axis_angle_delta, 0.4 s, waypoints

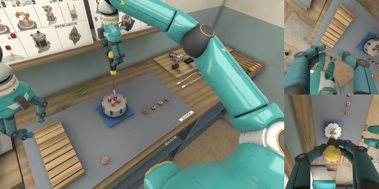R 591 -113 334, -1 -1 -100, -100 -9 1, 24, tips 0 -21 145, 12 20 147, -12 20 146. L 479 209 292, 0 0 -100, 50 -87 0, 30, tips 0 24 145, 12 -23 147, -12 -23 147. Base. Camera 130 133 692, 50 -47 -73, -60 -79 9

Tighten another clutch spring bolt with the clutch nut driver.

right position: -1.1 0.9 0.2; rotation: 0.02 -0.01 1.00 48.3; gripper: 0.9; thumb: 0.0 1.4 -0.5; index: 0.0 -1.1 -0.4; middle: 0.0 -1.1 -0.3
left position: 0.0 0.0 0.0; gripper: 3.0; thumb: 0.0 0.0 0.0; index: 0.0 0.1 0.0
